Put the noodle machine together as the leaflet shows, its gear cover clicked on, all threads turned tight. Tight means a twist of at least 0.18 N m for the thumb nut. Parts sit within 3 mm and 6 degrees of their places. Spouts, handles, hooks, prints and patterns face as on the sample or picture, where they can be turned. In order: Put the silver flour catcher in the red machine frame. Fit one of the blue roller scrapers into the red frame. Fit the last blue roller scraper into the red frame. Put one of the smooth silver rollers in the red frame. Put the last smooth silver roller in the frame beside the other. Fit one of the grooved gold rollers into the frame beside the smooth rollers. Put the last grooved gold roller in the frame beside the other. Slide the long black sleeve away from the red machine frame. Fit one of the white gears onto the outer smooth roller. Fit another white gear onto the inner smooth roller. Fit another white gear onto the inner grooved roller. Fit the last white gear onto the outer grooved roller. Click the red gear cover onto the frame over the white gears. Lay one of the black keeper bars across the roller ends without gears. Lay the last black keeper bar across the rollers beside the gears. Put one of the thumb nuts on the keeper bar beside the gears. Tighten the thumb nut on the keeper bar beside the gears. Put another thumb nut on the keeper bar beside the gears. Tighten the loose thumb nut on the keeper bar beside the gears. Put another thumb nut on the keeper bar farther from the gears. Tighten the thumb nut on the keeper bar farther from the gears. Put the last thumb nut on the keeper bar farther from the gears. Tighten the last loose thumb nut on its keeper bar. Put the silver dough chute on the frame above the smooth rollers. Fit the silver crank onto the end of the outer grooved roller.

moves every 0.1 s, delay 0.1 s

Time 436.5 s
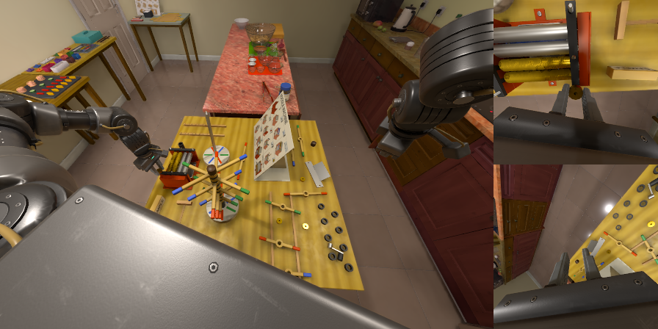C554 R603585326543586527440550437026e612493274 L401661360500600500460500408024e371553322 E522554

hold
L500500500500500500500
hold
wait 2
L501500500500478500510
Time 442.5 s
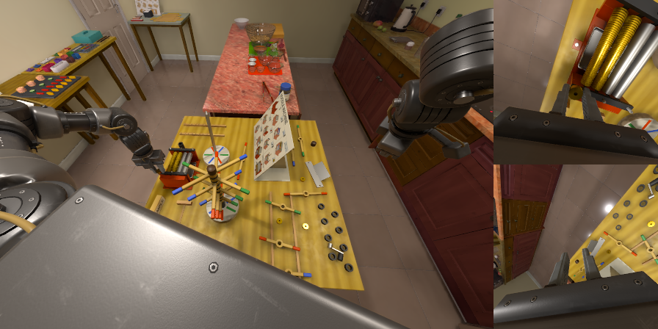C554 R603585326543586527440550437026e612493274 L401661360500600501599500489024e371555320 E522554

L501500499500561500500
L501500499500561500500
L500500499500560500500
L500500499500560500500e501496502
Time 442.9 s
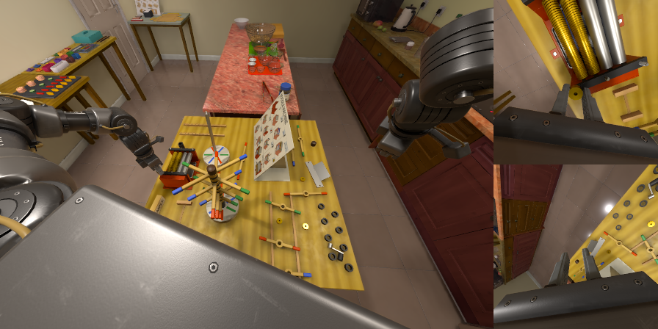C554 R603585326543586527440550437026e612493274 L401661360500600500561500420024e371555320 E522554

L500500499500560500500
L500500499500561500500
L500500499500557500500
L500500500500539500500
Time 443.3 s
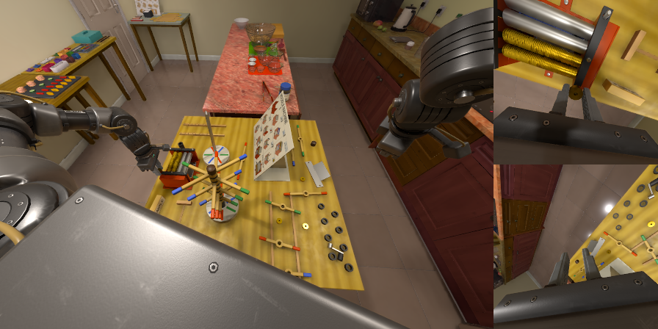C554 R603585326542586527440550437026e612493274 L400661359500600500496500400024e371553321 E522554

L500500500500518500500
hold
hold
L500500500500477500510
